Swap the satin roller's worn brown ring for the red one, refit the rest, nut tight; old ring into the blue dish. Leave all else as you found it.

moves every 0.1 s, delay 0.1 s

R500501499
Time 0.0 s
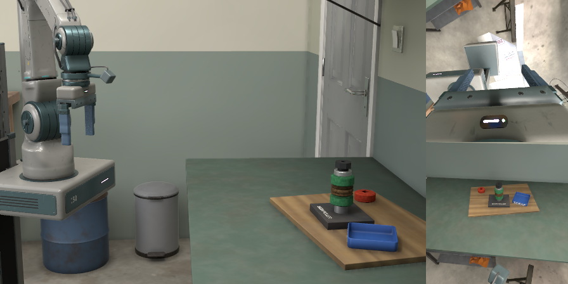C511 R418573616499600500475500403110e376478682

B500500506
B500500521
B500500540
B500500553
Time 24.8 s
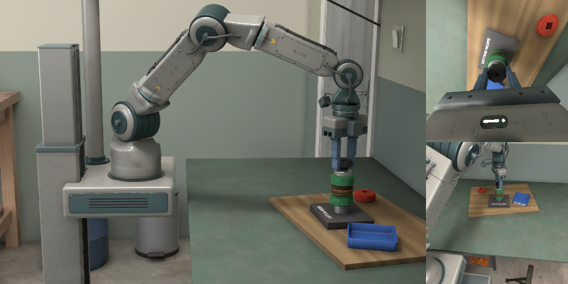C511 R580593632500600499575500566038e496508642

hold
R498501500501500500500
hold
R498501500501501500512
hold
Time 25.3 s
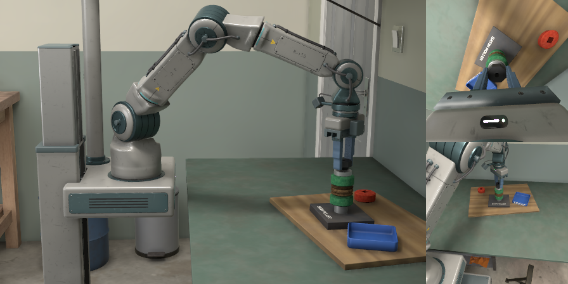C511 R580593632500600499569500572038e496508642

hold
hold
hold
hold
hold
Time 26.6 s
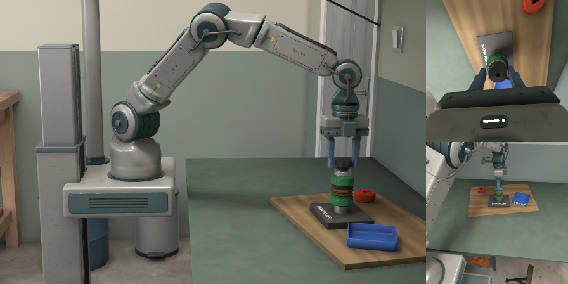C511 R580593632500600500599500490050e498506648

R499500500501558500500
R498500500500557500500
R499500500500557501500
R499500500500557501500
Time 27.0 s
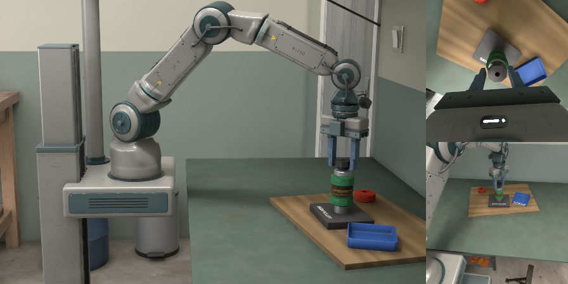C511 R580593632500600500560500420050e500505654

R499500499500558500500
R499500500500558500500
R499500500500557500500e506501509
R500500500500557500500
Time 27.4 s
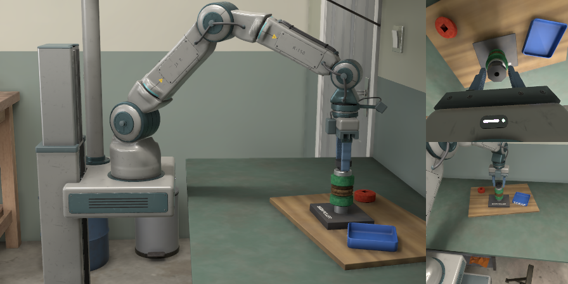C511 R580593632500600500483500401050e502504659

R499500499500558500500
R499500500501558500500
R499500500501557500500
R499500499500557500500
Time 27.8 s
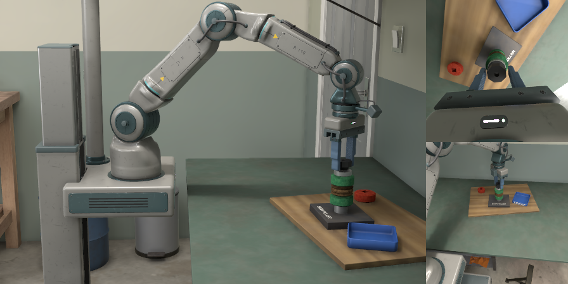C511 R580593632500600501416500445050e504504664

R499500499500557500500
R499500500500557500500
R499500499500557500500
R499500500500558500500
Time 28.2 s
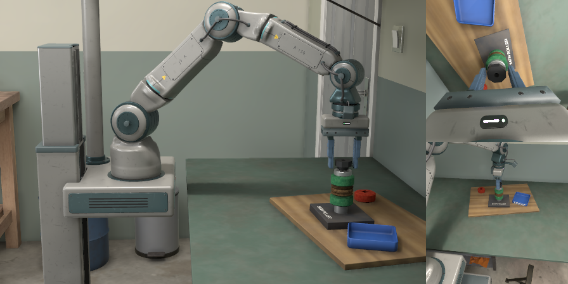C511 R580593632500600500403500523050e506505670

R499500500500558500500
R499500500500557500500
R499500499500557500500
R499500499500554500500
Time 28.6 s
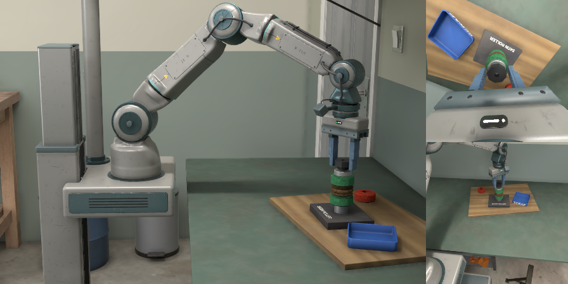C511 R580593632500600500451500587050e509507676

R499500499500548500500
R499500500500534500500
R499500500500517500500
hold
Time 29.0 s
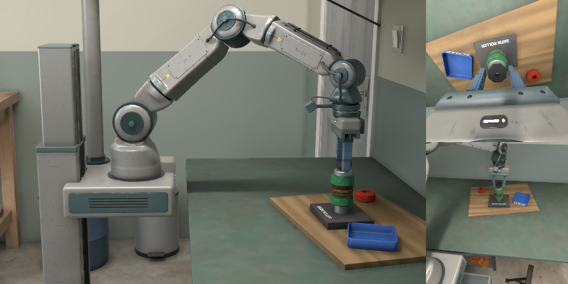C511 R580593632500600500498500600050e511508679

hold
R499500499500500500460
R498500499500500500460
R498500499500500500460
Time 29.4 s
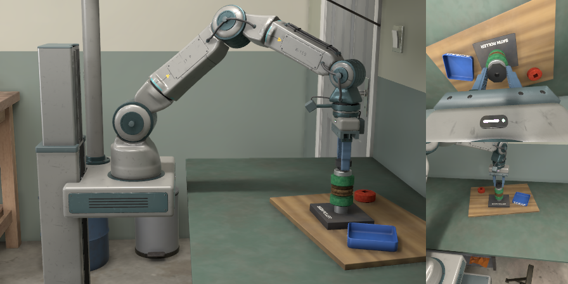C511 R580593632500600500499500600038e511508679

hold
R498500499500491500500
R498500499500475500500
R498500499500460500500
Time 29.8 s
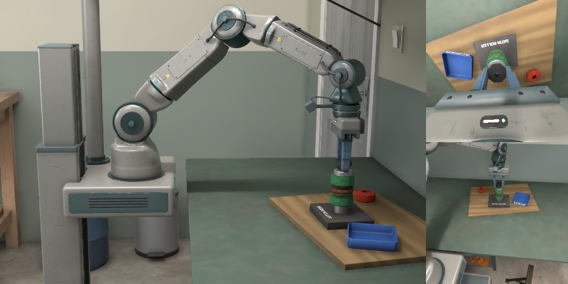C511 R580593632500600500484500599038e510508678

R498500499500449500500
R498500499500444500500
R498500499500442500500
R498500499500442500500
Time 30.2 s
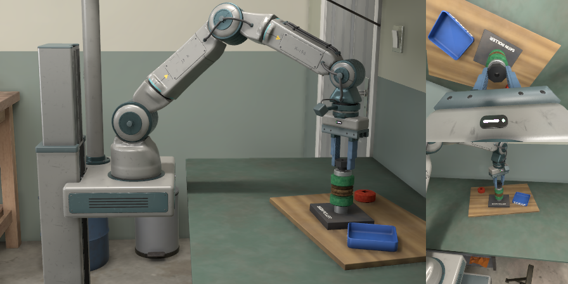C511 R580593632500600500421500561038e508506673

R498500499500442500500
R498500499500442500500
R498500499500442500500
R498500499500442500500
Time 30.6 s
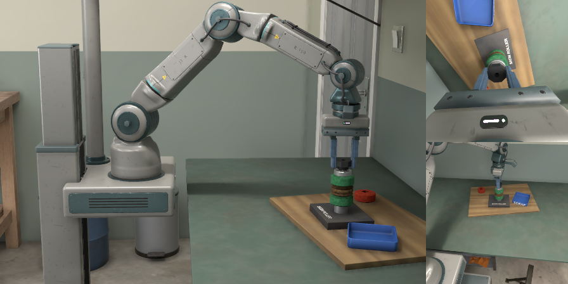C511 R580593632500600500401500484038e505505668

R498500499500442500500
R498500499500441499500
R498500499500441499500
R498500499500442499500
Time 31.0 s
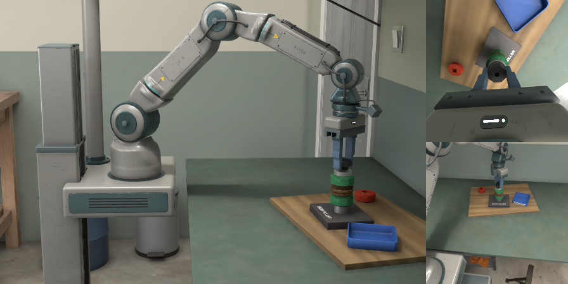C511 R580593632500600500444500417038e503504662

R498500500500442499500
R498500500500442499500
R498500499500442499500
R498500499500441499500
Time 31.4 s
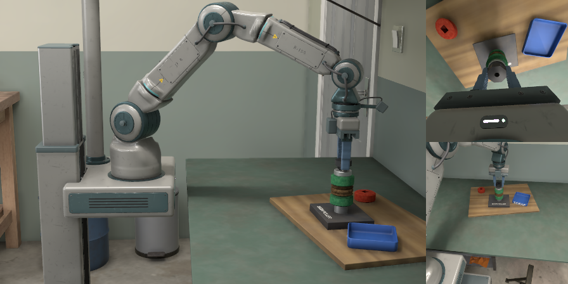C511 R580593632500600500522500402038e501504657

R498500499500441499500e495504482
R498500500500442499500
R498500500501442499500
R498500500501442499500
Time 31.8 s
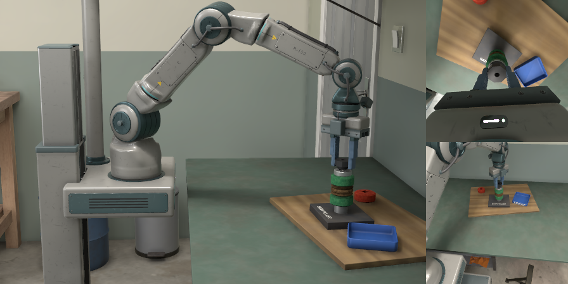C511 R580593632500600500586500450038e498505651

R498501500500442499500
R498501500500442499500
R498501500500442500500
R498501500500445500500
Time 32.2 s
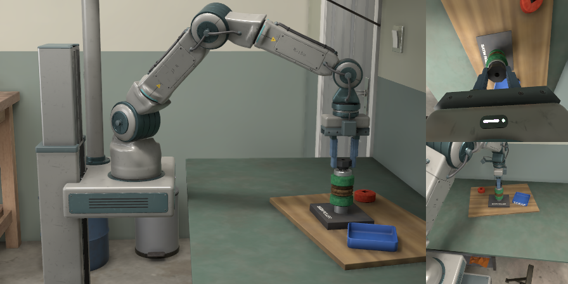C511 R580593632500600500596500529038e497507645

R498501500501451499500
R498501500501465499500
R498501500501482500500
hold
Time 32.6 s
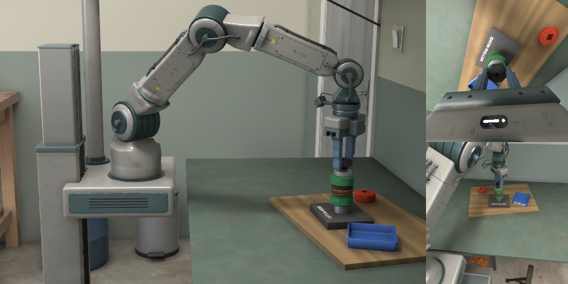C511 R580593632500600500570500571038e496509642

hold
R498501500501500500512
hold
hold
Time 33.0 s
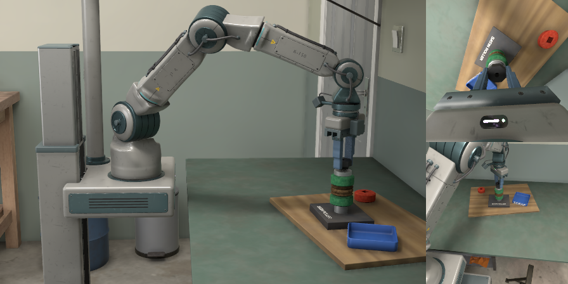C511 R580593632500600500569500572050e496509642

hold
R499500500500503499500
R499500500500517500500
R499499500500533500500
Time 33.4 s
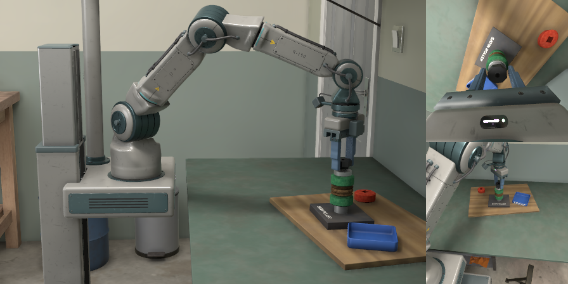C511 R580593632500600500576500565050e496508642

R500499500500546500500
R499499499500553500500
R499500500500556500500
R499500500500557500500
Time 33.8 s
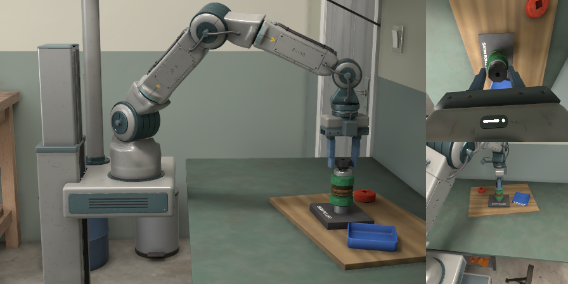C511 R580593632500600500600500500050e497506648

R499500500500558501500
R499500499501558501500
R499500499500557500500
R499500499500557500500
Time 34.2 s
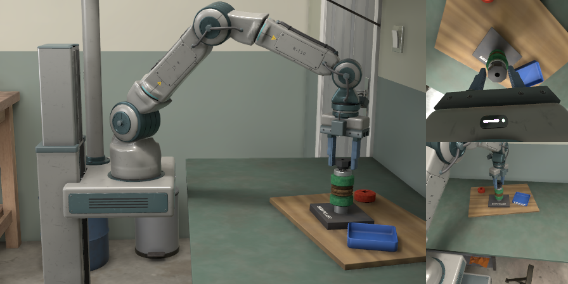C511 R580593632500600500568500427050e499505654

R499500500500557500500
R499500500500558500500e506500510
R499500499500558500500
R499500499500557500500
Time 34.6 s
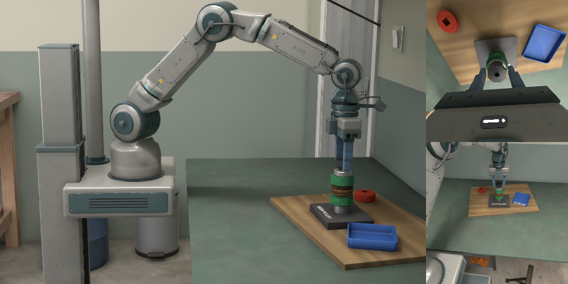C511 R580593632500600500493500400050e501504658

R499500500501557500500
R499500500501558500500
R499499499500558500500
R499500500500557500500
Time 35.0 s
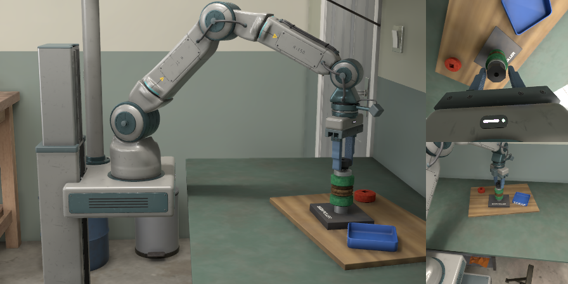C511 R580593632500600500422500437050e503504664

R499500500500557500500
R499500499500557500500
R499500500500557500500
R499500500501558500500
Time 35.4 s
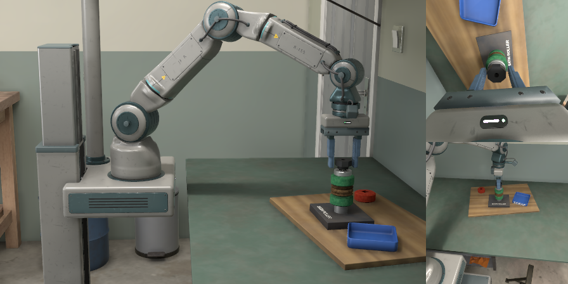C511 R580593632500600500401500513050e506505670

R499500500501558500500
R499500499500557500500
R499501500500557500500
R499500500500556500500
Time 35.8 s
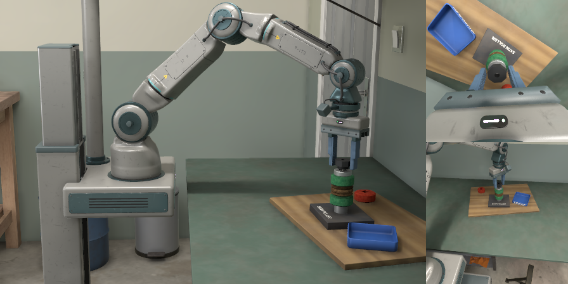C511 R580593632500600500442500581050e508506675

R499500499500551500500
R499500499500543500500
R499500500500526500500
hold
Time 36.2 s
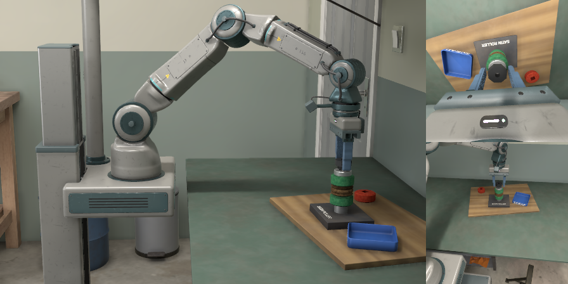C511 R580593632500600501497499600050e511508679

hold
R499500499500500500460
R499500499500500500460
R499500499500500500490
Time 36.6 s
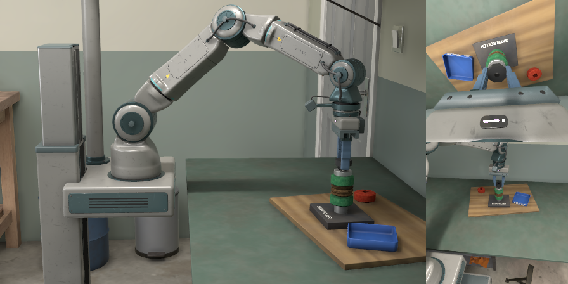C511 R580593632500600500499500600038e511508679

R499500499500500499490
R499500499500497499490
R499500499500484500500
R499500499500468500500
R499500499500455500500
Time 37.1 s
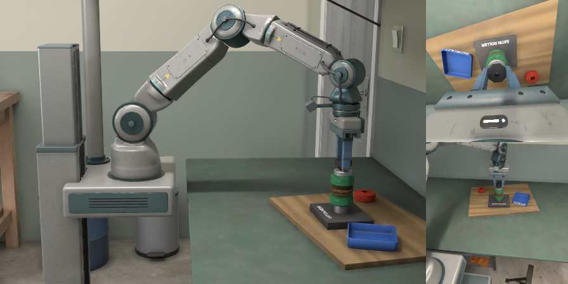C511 R580593632500600500477500597038e510507677

R499500499500447500500
R499500499500444500500
R499500499500443499500
R498500499500443499500
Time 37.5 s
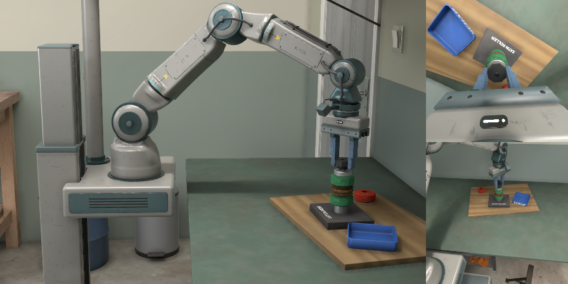C511 R580593632500600500415500553038e507506672

R498500500500444500500
R498500500500444500500
R498500500500443499500
R498500500500443499500
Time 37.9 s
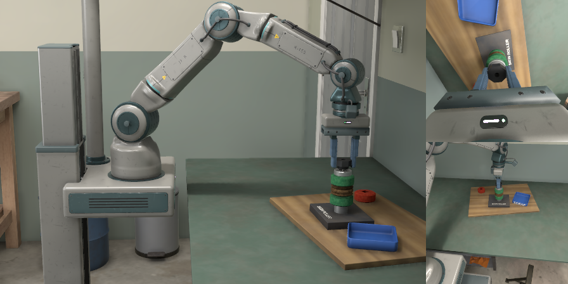C511 R580593632500600500403500476038e505505667

R498500500500443499500
R498500500500444499500
R498500500500444499500
R498500500500443499500
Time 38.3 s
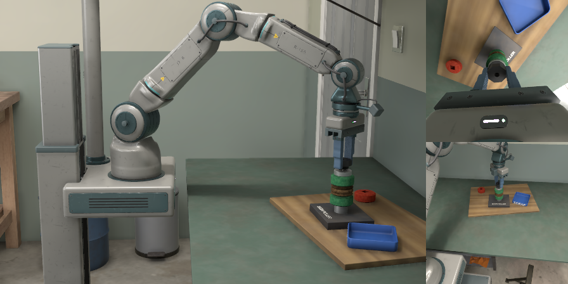C511 R580593632499600500450500414038e503504662

R498500500500443499500e494501483
R498500500500443499500
R498500499500443499500
R498500499501443499500
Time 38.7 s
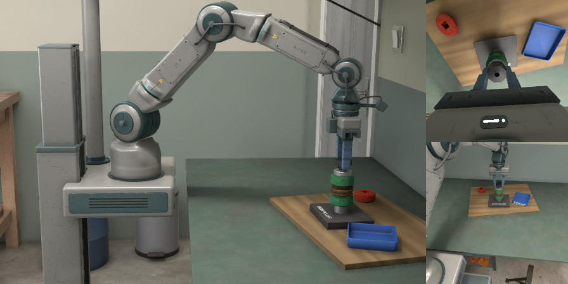C511 R580592632500600500528500404038e500504656

R498501500501444499500
R498501500500444499500
R498500500501443499500
R498500500501443500500
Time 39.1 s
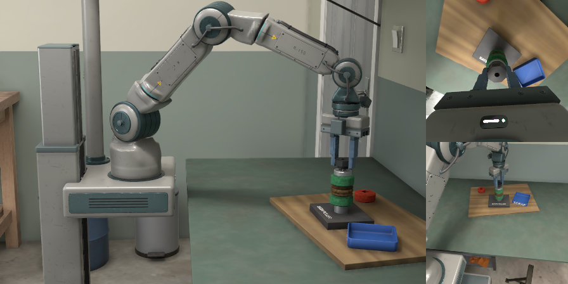C511 R580592632500600500589500454038e498505651

R498500500500444500500
R498499500500450499500
R498499500501458499500
R498499499501475500500
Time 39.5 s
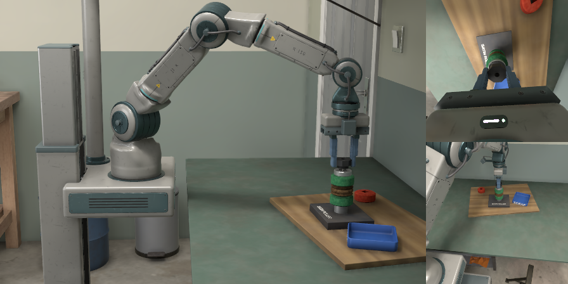C511 R580592632501600500597499523038e496506646

R498500499500490501500
hold
hold
R498494499
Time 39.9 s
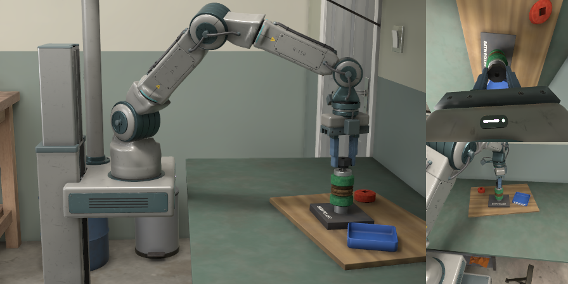C511 R580592632500600500595500532038e496507645

R500488500500501500500
R508482503500505500500
R518482507500510500500
R533494512500517500500
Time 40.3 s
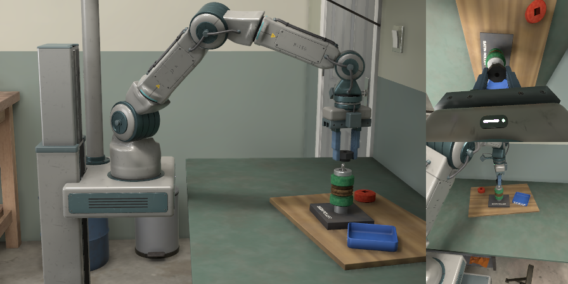C511 R583586633500600500597500525038e498507647

R543509516500524500500
R545526516500530500500
R539538514500533500500
R529547511500533499500
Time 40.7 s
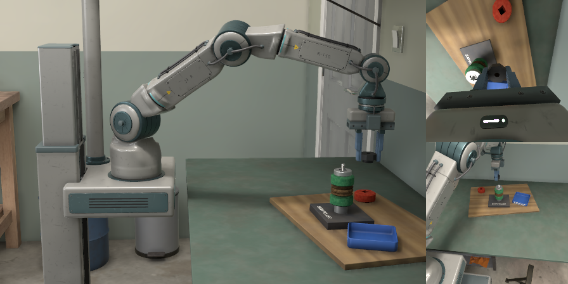C511 R601594639499600500599501486038e514522652

R521553508500532499500
R513555505500528500500
R508553502500523500500
R503544501500515499500
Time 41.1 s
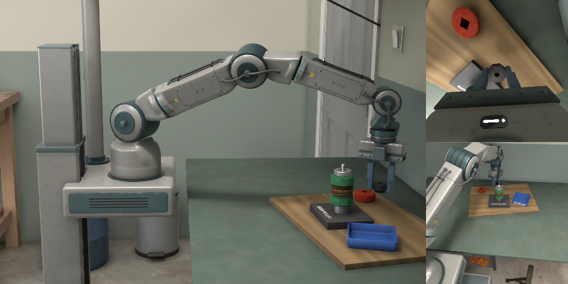C511 R608616642499600501585501448038e523535655

R499533500500508499500
R498521500
R499513500500500500522
hold
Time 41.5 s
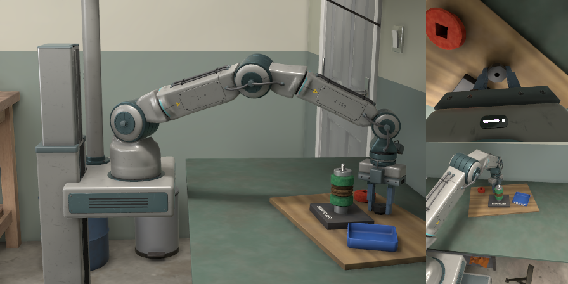C511 R608626642500600501581500442044e525539654

hold
R499500499
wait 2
R499491500
R498481500500501500504
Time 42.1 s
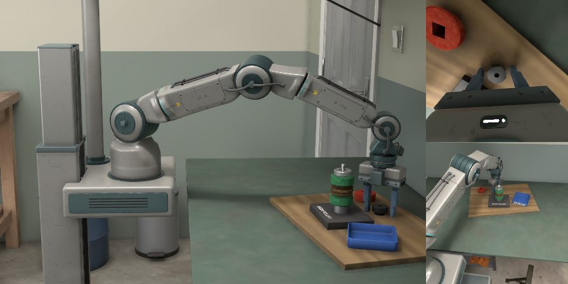C511 R608627642500600501582500442060e525539654

R496465499500508500500
R492455497500516500500
R484448494500524500500
R475449491500529500500
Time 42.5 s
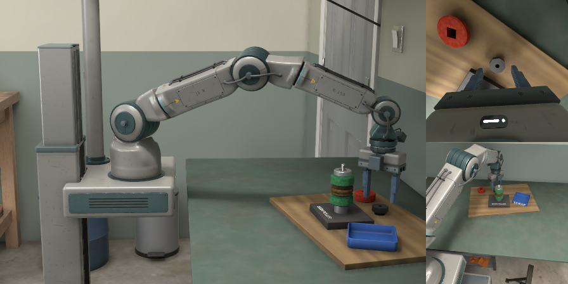C511 R606612641500600500572500431064e520528656

R466453488500532500500
R460459486501532500500
R457467484501529501500
R458476485500523501500e470469499
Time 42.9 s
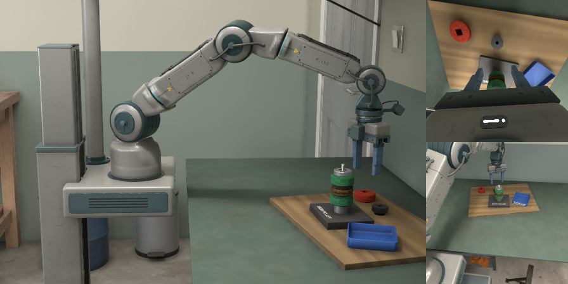C511 R592593636501600500535500406064e507510657

R468487488500515501500
R479494492500508500500
R489499496500504500500
R494499498
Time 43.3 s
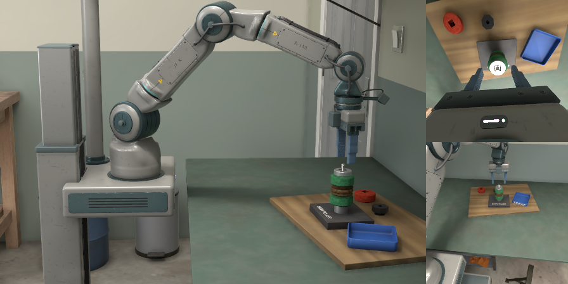C511 R581588632500600500516500401064e499503657

hold
hold
hold
hold
R499504500
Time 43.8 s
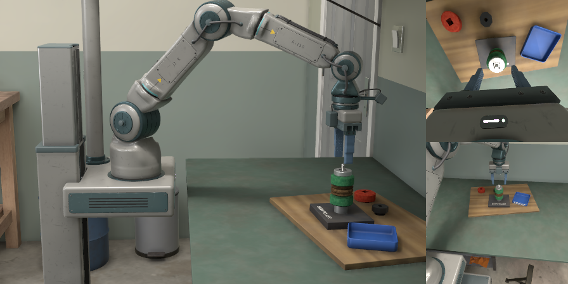C511 R580588632500600500515500401064e499503657

R499509500
R499518500
R499523500
R499520500
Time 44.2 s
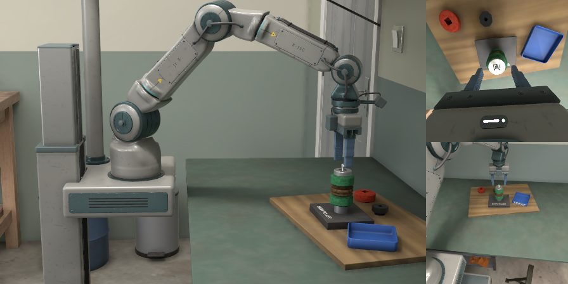C511 R580593632500600500515500401064e501505656

R499511500
R499504500
hold
hold
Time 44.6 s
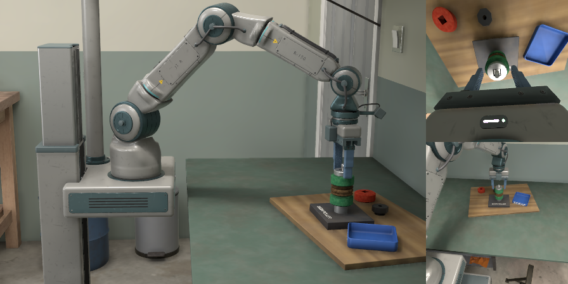C511 R580597632500600500515500401064e501505656

R499500500500500500476
hold
hold
hold
